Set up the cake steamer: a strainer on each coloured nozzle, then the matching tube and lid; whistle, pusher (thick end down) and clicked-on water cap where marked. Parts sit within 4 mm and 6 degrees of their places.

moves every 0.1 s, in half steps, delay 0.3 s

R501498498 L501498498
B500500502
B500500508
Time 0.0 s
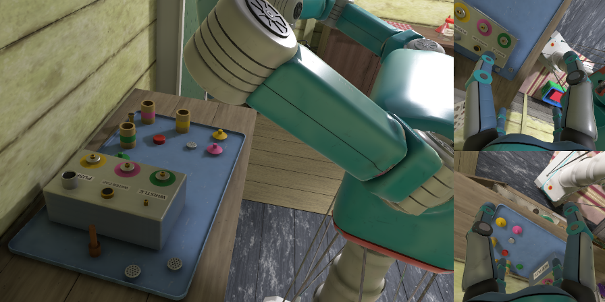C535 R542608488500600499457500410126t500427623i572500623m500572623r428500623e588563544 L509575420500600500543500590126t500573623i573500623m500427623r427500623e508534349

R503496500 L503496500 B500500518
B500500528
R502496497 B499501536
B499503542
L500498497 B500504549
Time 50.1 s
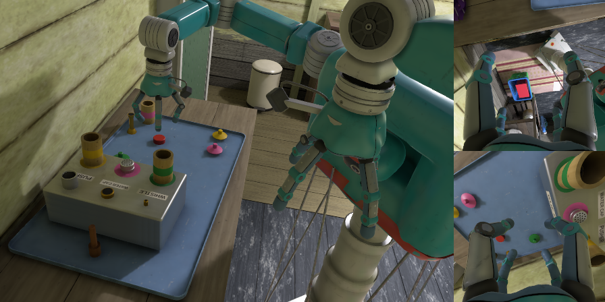C535 R469624462500600500401500485067t500459623i540500623m500540623r460500623e508565524 L541575343500600500456500590126t500573623i573500623m500427623r427500623e596534298

R470532623
R471536621
R470538623
R469538620
R471538614
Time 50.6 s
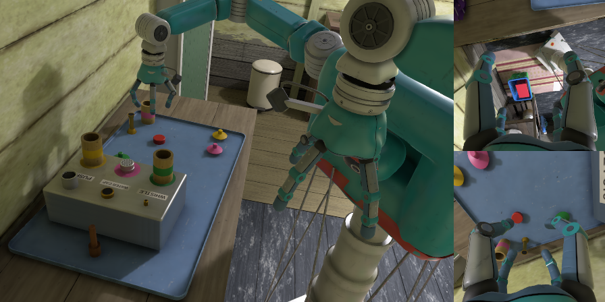C535 R460633496500600500401500486067t500459623i540500623m500540623r460500623e519564536 L541575343500600500456500590126t500573623i573500623m500427623r427500623e596534298

R475540606
R480534583
R488526556
R494514528
hold
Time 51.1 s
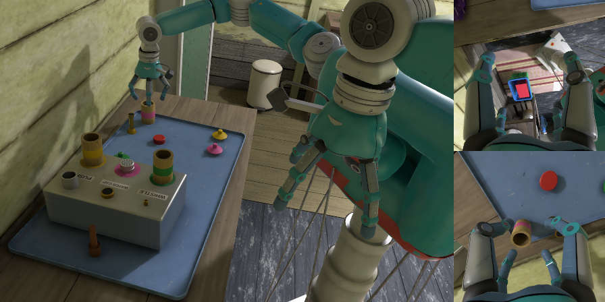C535 R452644526500600500401500486067t500459623i540500623m500540623r460500623e520568538 L541575343500600500456500590126t500573623i573500623m500427623r427500623e596534298

hold
hold
hold
R501510498t500505500i496500500m500496500r504500500e494500495
R500524497i495500500m500495500r505500500
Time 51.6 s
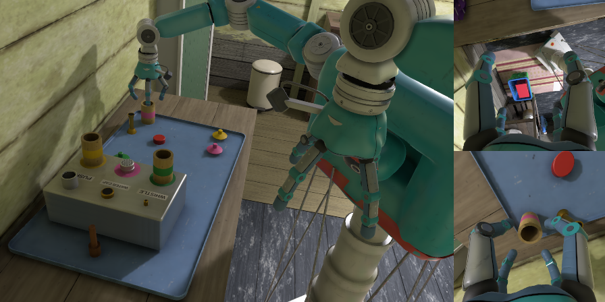C535 R451646529500600500401500486067t500459623i540500623m500540623r460500623e520570538 L541575343500600500456500590126t500573623i573500623m500427623r427500623e596534298

R500530497t500505500i495500500m500495500r505500500
R500530500t500506500i495500500m500495500r505500500
R502522501t500506500i495500500m500495500r506500500
R502510501t500506500i495500500m500495500r506500500
R503504500t500506500i495500500m500495500r506500500
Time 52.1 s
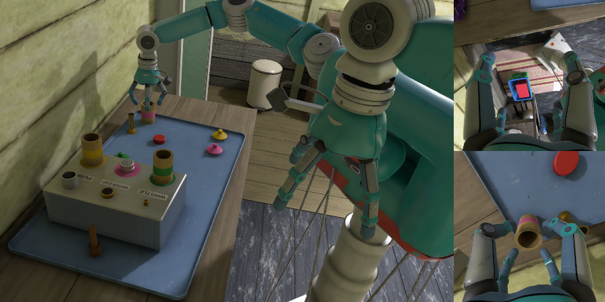C535 R451653529500600500401500485056t500465623i535500623m500535623r465500623e518572536 L541575343500600500456500590126t500573623i573500623m500427623r427500623e596534298

Rt500506500i495500500m500495500r506500500
Rt500506500i495500500m500495500r506500500
Rt500501500i495500500m500499500r503500500
Rt500503499i498500499m500498499r503500499
R502496501t500507497i492500497m500491497r509500496
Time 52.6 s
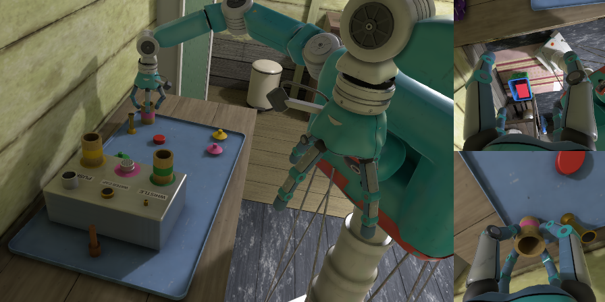C535 R451655529500600500401500486042t500474624i528500623m500529624r472500624e518573536 L541575343500600500456500590126t500573623i573500623m500427623r427500623e596534298

R502490501t500512496i486500495m500484495r516500494
R500480500t500513494i483500493m500481493r518500492
R501462496t500513495r518500493
R501444488
R503428462i484500494
R505420434
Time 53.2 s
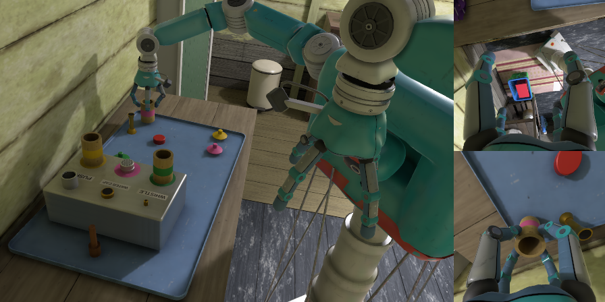C535 R451651528500600500401500486040t500475623i527500623m500528623r474500623e519571537 L541575343500600500456500590126t500573623i573500623m500427623r427500623e596534298

R504424408
R506434389
R506446379
R509456376e467498467
R508462373e460496457
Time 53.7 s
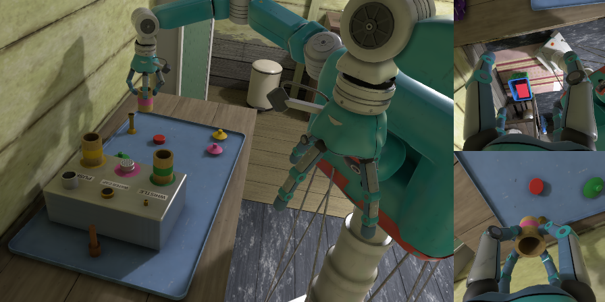C535 R452632508500600500401500485040t500475623i527500623m500528623r474500623e518565536 L541575343500600500456500590126t500573623i573500623m500427623r427500623e596534298

R508468373
R507474372
R506478369
R506480369
R508484370
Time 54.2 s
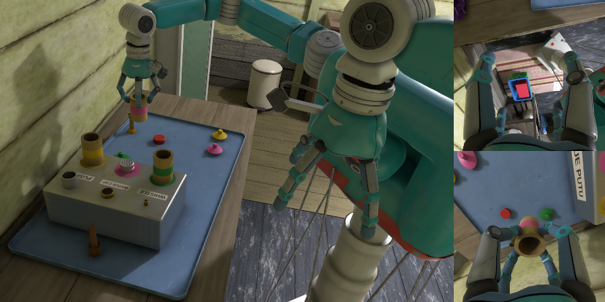C535 R454622473500600500401500485040t500475623i527500623m500528623r474500623e507565523 L541575343500600500456500590126t500573623i573500623m500427623r427500623e596534298

R510492374
R508498383499500502500e470502414
R506504409
R506508436
R504506468
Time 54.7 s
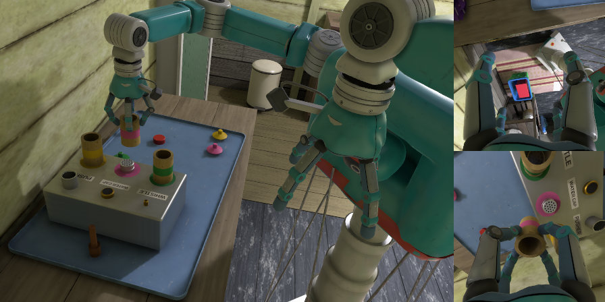C535 R456620438500600500401500486040t500475623i527500623m500528623r474500623e496568499 L541575343500600500456500590126t500573623i573500623m500427623r427500623e596534298

R502500491
hold
R502496501
hold
hold
R503504502
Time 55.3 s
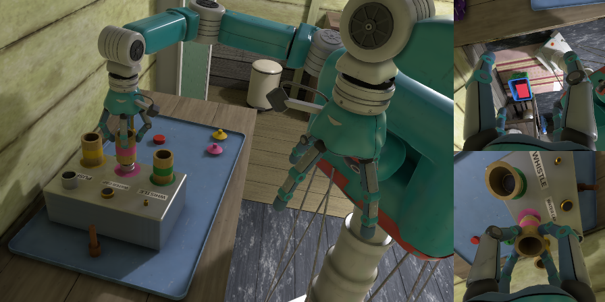C535 R456621430500600500401500486040t500475623i527500623m500528623r474500623e494569492 L541575343500600500456500590126t500573623i573500623m500427623r427500623e596534298

R505510504
R503512502
R502510501
R502514501
R502516501
R502516501
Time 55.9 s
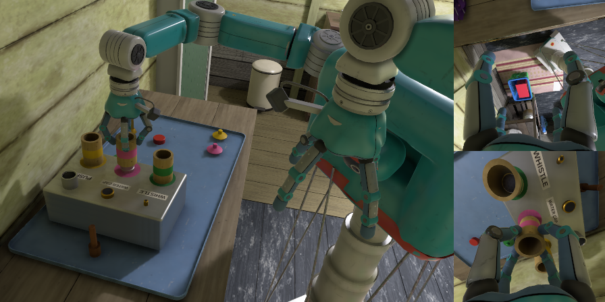C535 R457624430500600500401500486040t500475623i527500623m500528623r474500623e494570493 L541575343500600500456500590126t500573623i573500623m500427623r427500623e596534298

R503516500i484501494r517501494
R503512500
R502506501
hold
hold
